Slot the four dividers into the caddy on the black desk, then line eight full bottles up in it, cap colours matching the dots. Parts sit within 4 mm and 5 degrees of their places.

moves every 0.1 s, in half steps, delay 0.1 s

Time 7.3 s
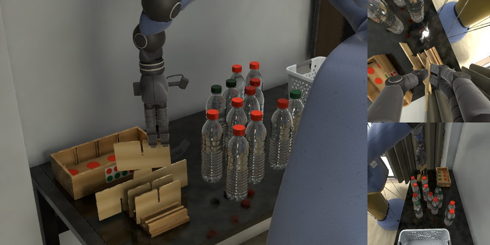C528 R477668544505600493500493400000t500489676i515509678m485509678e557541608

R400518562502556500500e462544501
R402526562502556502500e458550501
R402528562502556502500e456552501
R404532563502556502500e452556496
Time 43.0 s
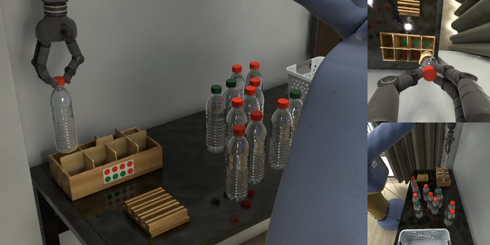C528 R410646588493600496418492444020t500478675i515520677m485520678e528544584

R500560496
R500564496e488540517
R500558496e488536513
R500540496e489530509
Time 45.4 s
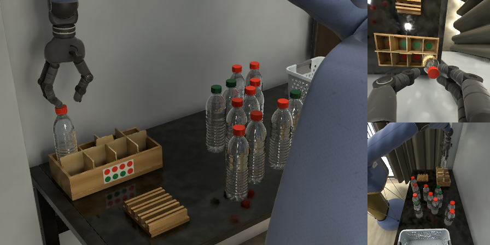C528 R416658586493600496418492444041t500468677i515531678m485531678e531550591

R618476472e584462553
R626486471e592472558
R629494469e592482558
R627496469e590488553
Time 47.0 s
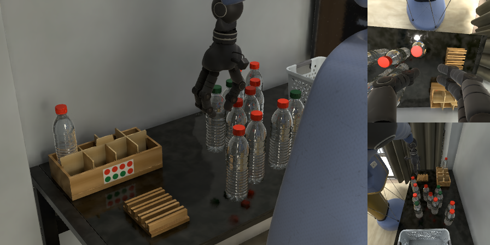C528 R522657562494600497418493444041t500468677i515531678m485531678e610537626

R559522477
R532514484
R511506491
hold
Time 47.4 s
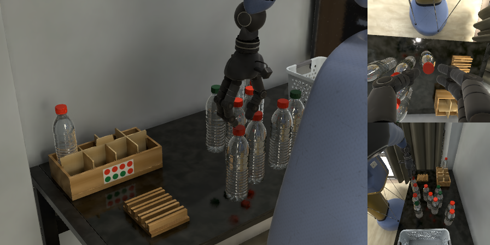C528 R533661559494600496418493444041t500468677i515531678m485531678e617540628

hold
R500500496
R500510498
R500520498t500505500i500496500m500496500
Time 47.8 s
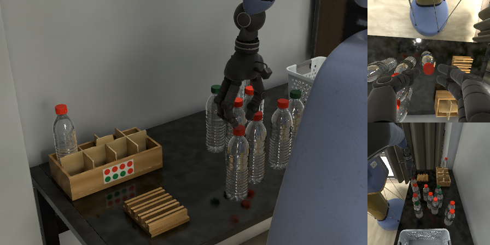C528 R533662559495600496418494444041t500468677i515531678m485531678e617540628

R500528498i500495500m500495500
R498530498t500505500i500495500m500495500
R499524496t500505500i500495500m500495500
R500518496t500505500i500495500m500495500
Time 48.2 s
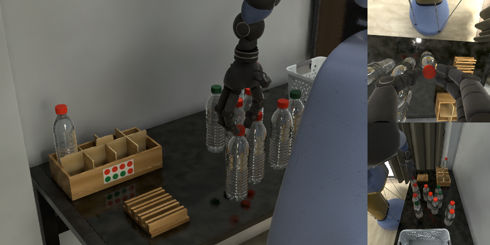C528 R533668559495600496418494444031t500473677i515526678m485526678e613544630

R500510496t500505500i500495500m500495500e500506502
R500504498t500500499i500495500m500495500
Rt500505498i500497499m500496499
Rt500517494i500489496m500488496
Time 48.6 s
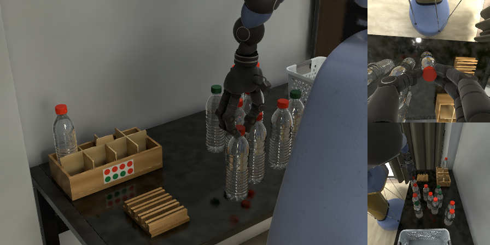C528 R533670559495600496418494444025t500475677i515522678m485522679e612545630

Rt500528488i500481492m500480492
Rt500531486i500478491m500477490
Ri500478491m500476490
R499492496
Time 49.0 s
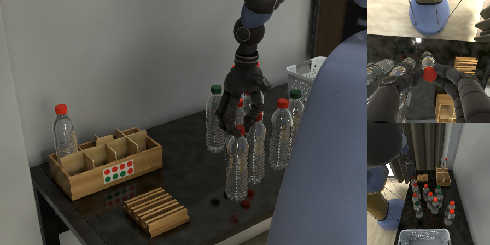C528 R533670559495600496418494444020t500479676i515521677m485522678e612545630

R496486498i500478491
R486476502
R471468509
R450462516
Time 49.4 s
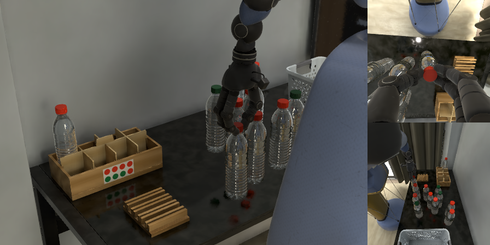C528 R531668560495600496418494444020t500479676i515520677m485522678e612544630

R429460521e475486489
R414458528e466482484
R406456531e460484483
R403452532e456486482
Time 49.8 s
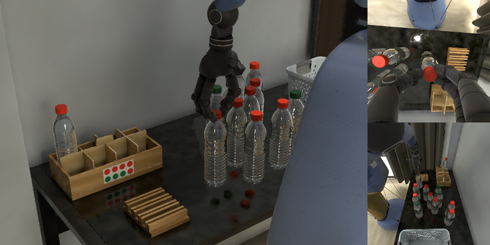C528 R515660565496600496418494444020t500479676i515520677m485522678e607540627

R403452534e454486482
R403454534e450486480
R403454532e447486475
R403454532502502502500e443486473
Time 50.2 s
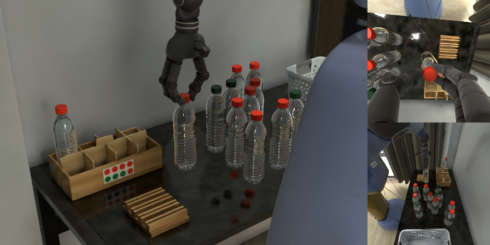C528 R492650574496600496418494444020t500479676i515520677m485522678e593536621

R401454532e441486471
R401454532e437488468
R401456532e434490466
R399458532e430492463
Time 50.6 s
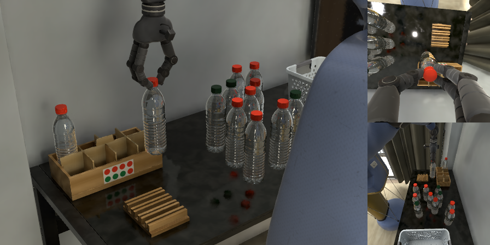C528 R473643581496600496417494444020t500479676i515520677m485522678e582533616

R399460532e424494460
R399464534e421498456
R399468532e417502452
R399478532e413510451
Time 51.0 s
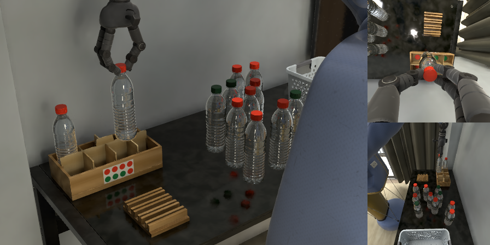C528 R451636589496600496417494444020t500479676i515520677m485522678e567531607

R402488530e411516451
R414500528502498500500e417524456
R431508522e430528465
R454510514502500502500e450524478
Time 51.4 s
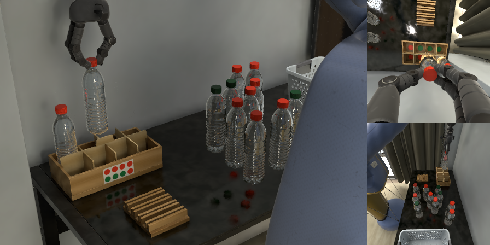C528 R431635596496600495418494443020t500479676i515520677m485522678e548534596

R473504507
R490500503
hold
R500496496
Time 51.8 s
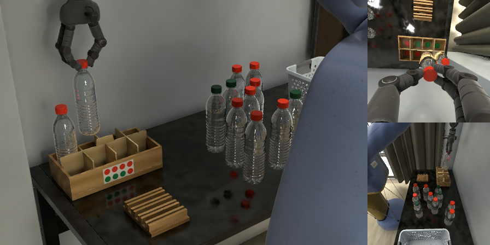C528 R426637598495600496418494444020t500479676i515520677m485522678e542537592

hold
hold
hold
hold
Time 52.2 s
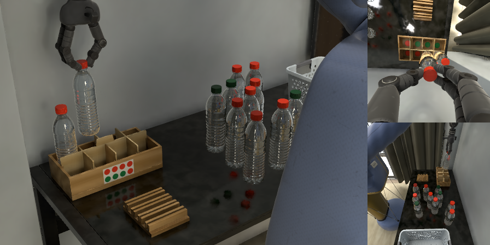C528 R426637598495600496418494443020t500479676i515520677m485522678e542537592

hold
R502498498500500502500t500528487m500475489
R504504499500500504500
R504520499499500506500
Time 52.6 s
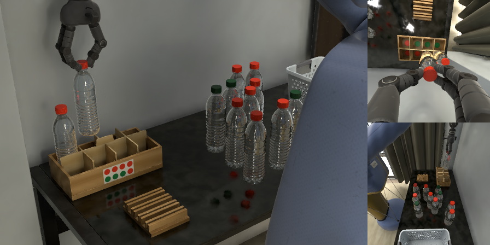C528 R426637598494600496418493444020t500479676i515520677m485522678e543537593

R504534499499500506500
R502540498
R500540498
R499550496500500502500e492534519
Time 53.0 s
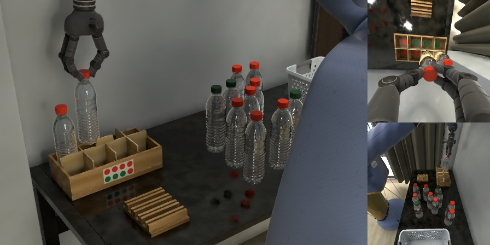C528 R426646598491600496418490444020t500479676i515520677m485522678e545541599

R499560496e492538519
R500564496e488542519
R500556496e486540516
R499540496e489530511
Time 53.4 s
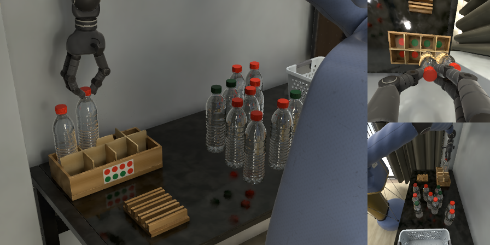C528 R426660598491600495418490444020t500479676i515520677m485522678e544549603

R499524496e491522507
R500510496e494516503
R502506496t500522491i500483494m500481493e494510501
R500504496t500508497i500494498m500493498
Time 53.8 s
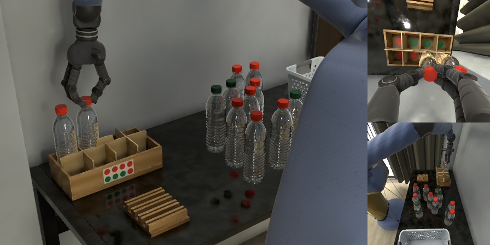C528 R426666598491599495418490444020t500479676i515520677m485522678e543552605

R500500496t500499500i500501500m500501500
Rt500498500i500502500m500502500
R500498498t500497500i500503500m500503500
Rt500496500i500503500m500504500
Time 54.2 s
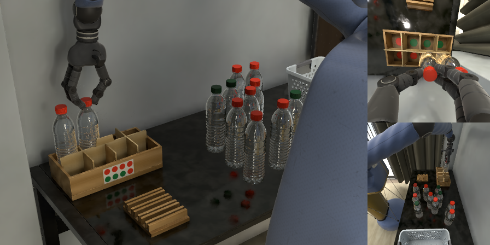C528 R426666598491599495418490444025t500476676i515523678m485524679e543553605

Rt500492500i500508500m500507499
Rt500494500i500508500m500507499
Ri500507500m500506499
R500484498i500505500
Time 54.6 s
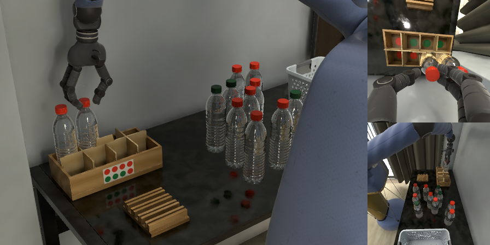C528 R426666598491599495418490444040t500469676i515531678m485531678e543553605

R502468498i500501500m500499500
R512460499500502498500i500498500
R524464501500502496500
R551464510501504494500
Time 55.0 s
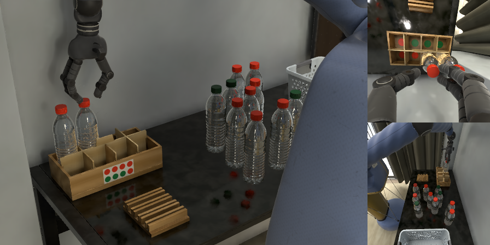C528 R428661598491600496417490444041t500469676i515532678m485532678e544550604

R580462522501508494500e556470523
R607468529500512496500e584470540
R623478533500512496500e601480551
R629488536500512498500e608490556
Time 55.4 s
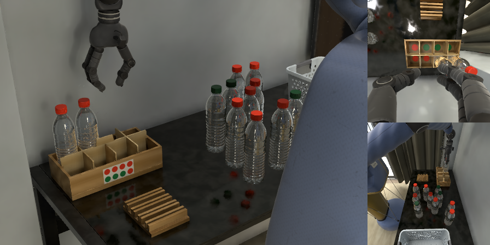C528 R446654604494600497414493450040t500469676i515531678m485531678e558543610

R627492536500514498500e612496552
R627496534498514498500e613500548
R629498534498514498500e616504542
R629500534500514498500e616508538
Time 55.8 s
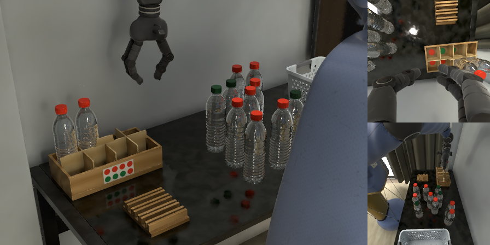C528 R473653612493600497409493458040t500469676i515531678m485531678e583541622

R627502534500512498500e617512532
R627506534498512498500e615514528
R625512533499514496500e616520524
R617518532500512498500e608526521
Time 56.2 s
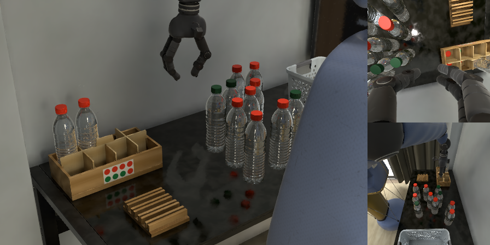C528 R501654620493600498406493467040t500469676i515531678m485531678e610543629

R605528527500510498500e597532518
R580530520500508498500e573530515
R553528513500506498500e543526509
R524514505
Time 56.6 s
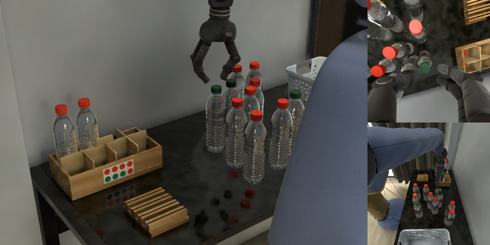C528 R521660626493600498404493474040t500469676i515531678m485531678e632549633

R508504499
hold
hold
R497506496
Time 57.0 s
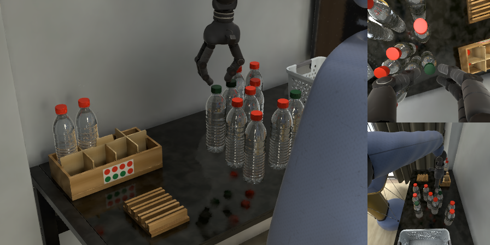C528 R523662626494600498403494475040t500469676i515531678m485531678e635550633

R495516495t500503500i500496500m500497500
R494526497t500504500i500495500m500496500
R496528498t500504500i500495500
R499524496t500504500i500495500m500496500
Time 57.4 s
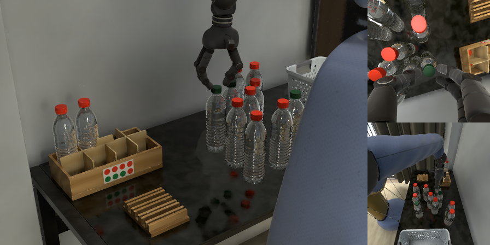C528 R522666626494600498403494475034t500471676i515527678m485528678e633552634

R500518496t500504500i500495500m500496500
R500510496t500504500i500495500
R500504498t500499500i500495500m500496500
Ri500495500m500496500
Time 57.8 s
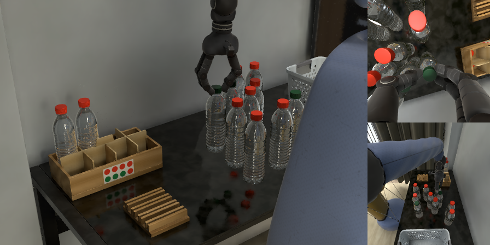C528 R522670626494600498403494475026t500475676i515522678m485524678e632554635

Ri500500499
Rm500496500
Rt500504499i500496499m500498500
Rt500514496i500488497m500491497
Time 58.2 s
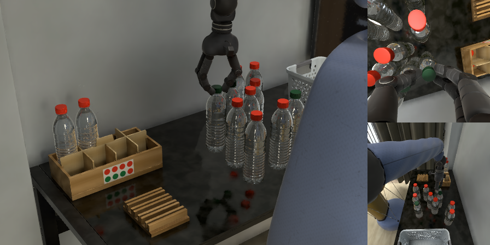C528 R522670626494600498403494475026t500473676i515521677m485521678e632554635

R500492496t500517494i500486496m500488496
R499484496t500519493i500485495m500486495
R489474491t500521491i500483493m500484493e491484493
R476464483500498500500t500524490i500481493m500482493
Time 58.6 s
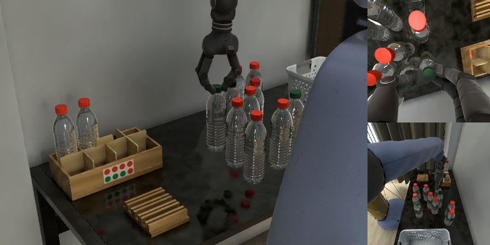C528 R522669626494600498403494475021t500476676i515518678m485520678e632554635

R457454473500496500500t500526488i500479491m500480491
R442450465500494500500t500527487i500478490m500479491
R429448457500492500500
R421446452500490500500e424466479
